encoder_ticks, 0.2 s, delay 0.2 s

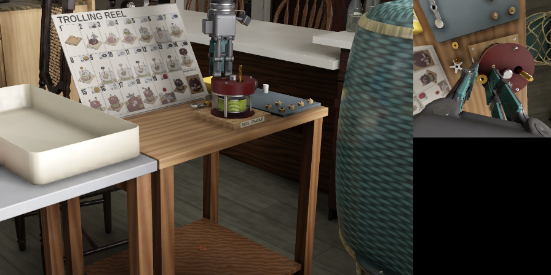R joints 161 -5 11 114 2 -46 136, 638 -101 128, 1 0 -100, -82 58 -1, 27. Torso joints 438. Camera -363 1101 473, 62 -71 -33, -75 -66 1
3884,1994,2169,3350,2066,1527,3592,27,438

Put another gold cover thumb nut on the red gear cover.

3893,2014,2179,3333,2034,1500,3528,63,438
